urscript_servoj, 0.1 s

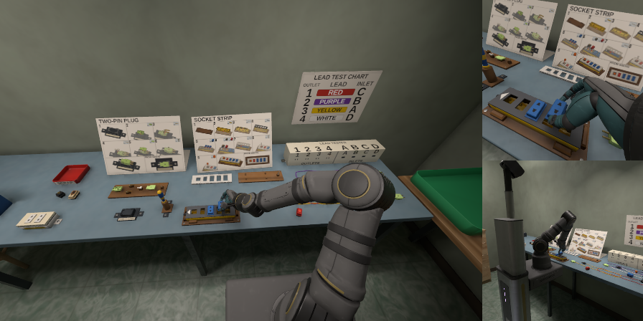R joints 40 44 60 131 20 -21 -13, 454 206 78, 0 58 -82, 100 -1 0, 20, tips 13 17 104, 12 61 105, 5 37 53. Torso joints 526. Base. Camera 23 153 724, 73 -5 -68, -7 -100 0
servoj([0.6989, 0.7748, 1.0390, 2.2810, 0.3427, -0.3702, -0.2216])
rq_move(192)
set_thumb([0.013, 0.017, 0.104])
set_index([0.012, 0.061, 0.105])
set_middle([0.005, 0.037, 0.053])
set_torso([0.526])
set_base([0.000, 0.000, 0.0000])

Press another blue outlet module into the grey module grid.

servoj([0.6415, 0.8162, 1.0114, 2.2607, 0.3512, -0.4129, -0.2340])
rq_move(240)
set_thumb([0.014, 0.044, 0.095])
set_index([0.016, 0.035, 0.096])
set_middle([0.005, 0.038, 0.053])
set_base([0.000, 0.000, 0.0001])
